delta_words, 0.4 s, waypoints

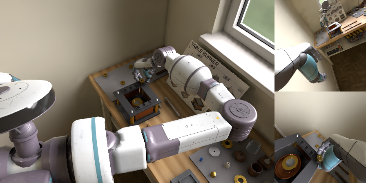R 25 963 942, 0 100 1, -76 -1 66, 28, tips 21 34 153, 34 82 155, 9 82 155. L -578 845 717, 0 100 1, -75 1 -66, 58, tips 21 -19 153, 30 -97 154, 6 -97 155. Base. Camera 1100, 0 75 66, 100 0 0

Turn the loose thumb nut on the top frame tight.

R down 1 away 1 ccw 40 close 1t500500500i500500500m500499500 L close 1t500500500i501500500m500500499 B500500500
